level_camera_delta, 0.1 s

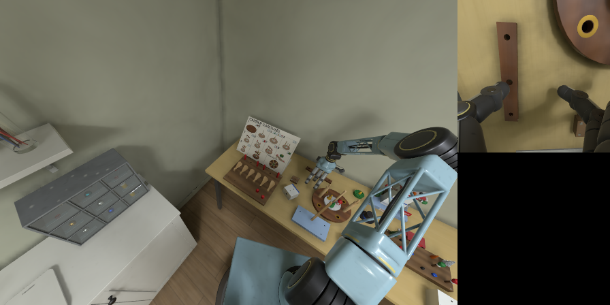R 639 914 622, -1 100 0, -71 0 -70, 75, tips 0 -51 176, 30 123 159, 0 48 178, -30 124 157. Base. Camera 1759, 0 74 68, 100 0 0

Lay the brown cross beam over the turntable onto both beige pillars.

R501493501500500500497t500504497i500502498m500497497r500501500 B500500500
